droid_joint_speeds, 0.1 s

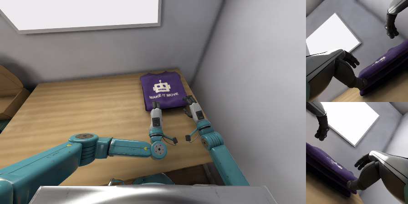R joints -6 16 -10 111 11 2 5, 509 -185 82, 80 24 -54, 54 9 84, 51, tips 15 13 124, 21 80 125, 4 80 125. L joints 46 8 -97 93 -57 -98 101, 480 -18 81, 84 4 -55, -54 -9 -84, 51, tips 15 -13 125, 21 -79 126, 4 -80 126. Torso joints 267. Base. Head 0 52. Camera 159 0 555, 62 0 -79, 0 -100 0

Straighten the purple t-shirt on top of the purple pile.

[-0.03, 0.01, 0.01, 0.05, 0.00, -0.02, 0.00, 0.47, 0.000, 0.000, 0.000, 0.000, 0.000, 0.000, 0.000, 0.000, 0.000, -0.07, 0.01, 0.07, 0.04, -0.07, 0.03, -0.07, 0.47, 0.000, 0.000, 0.000, 0.000, 0.000, 0.000, 0.000, 0.000, 0.000, 0.001, 0.000, 0.000, 0.00, 0.00, 0.00]
